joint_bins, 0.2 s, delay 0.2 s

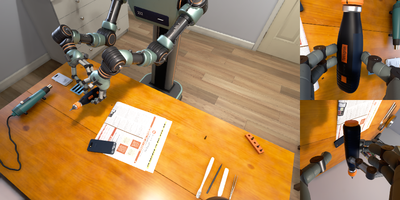R joints 38 -3 88 -135 94 95, 647 -44 179, 34 74 -58, -37 67 64, 61, tips 0 -40 145, 12 38 147, -12 38 147. L joints 51 -14 71 13 -95 105, 699 25 160, 36 -43 -83, -5 -89 44, 35, tips 0 25 144, 12 -27 146, -12 -27 146. Torso joints 588. Camera 1020 520 799, -54 -31 -78, -52 85 2

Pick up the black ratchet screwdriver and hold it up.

128 128 128 127 128 128 124 128 128 128 128 128 128 128 128 128 128 128 128 128 128 128 42 128 129 129 128 129 127 128 129 127 128
